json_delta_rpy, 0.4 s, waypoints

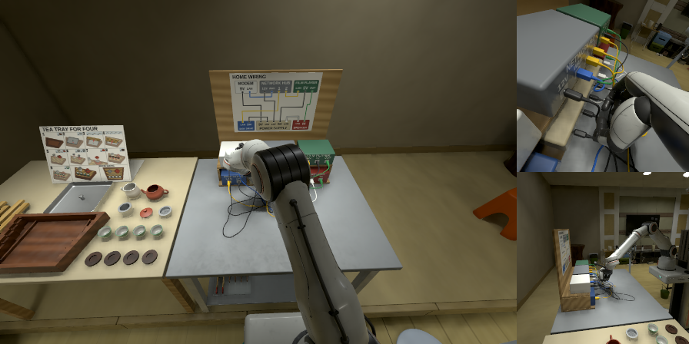R 742 91 51, 31 1 -95, -7 -100 -3, 5, tips 25 48 154, 26 86 156, 9 62 106, -14 57 94, -31 55 85. Base. Head -2 42. Camera 26 155 794, 74 -3 -67, -3 -100 0

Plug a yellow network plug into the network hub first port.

{"arm": {"position": {"x": 5.0, "y": -0.9, "z": -2.8}, "rotation": {"roll": -1.2, "pitch": 0.0, "yaw": 0.1}, "thumb": {"thumb_x": -0.3, "thumb_y": -0.1, "thumb_z": -0.2}, "index": {"index_x": -1.0, "index_y": 0.0, "index_z": 1.0}, "middle": {"middle_x": -0.1, "middle_y": 0.0, "middle_z": 0.1}, "ring": {"ring_x": 0.5, "ring_y": 0.1, "ring_z": -0.1}, "little": {"little_x": 0.3, "little_y": 0.0, "little_z": 0.0}}, "base": {"forward": 0.2, "left": 0.0, "turn_left": 0.0}}
